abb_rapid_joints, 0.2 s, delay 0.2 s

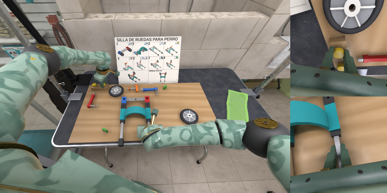R joints 74 -3 -116 95 50 -83 -59, 390 111 29, 52 23 -82, 41 -91 0, 11. L joints 87 41 -121 49 114 -71 124, 554 494 46, -1 25 -97, -100 -3 0, 24. Torso joints 348. Base. Head 22 50. Camera 134 29 599, 59 24 -77, 38 -93 0
T_ROB_R: MoveAbsJ [73.6,-3.4,-116.2,94.7,50.3,-82.6,-58.7], vmax, fine, tool0;
T_ROB_R: g_MoveTo 10.9;
T_ROB_L: MoveAbsJ [87.4,41.5,-121.3,49.2,114.0,-71.0,123.6], vmax, fine, tool0;
T_ROB_L: g_MoveTo 24.0;
Set_torso [347.6];
Set_base [0.0,0.0,0.0];
Set_head [22.1,50.2];

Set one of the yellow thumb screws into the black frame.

T_ROB_R: MoveAbsJ [73.6,-3.4,-116.2,94.6,50.4,-82.5,-58.6], vmax, fine, tool0;
T_ROB_R: g_MoveTo 0.0;
T_ROB_L: MoveAbsJ [89.0,42.5,-121.4,51.3,113.9,-72.4,124.8], vmax, fine, tool0;
T_ROB_L: g_MoveTo 0.3;
Set_head [21.9,50.2];
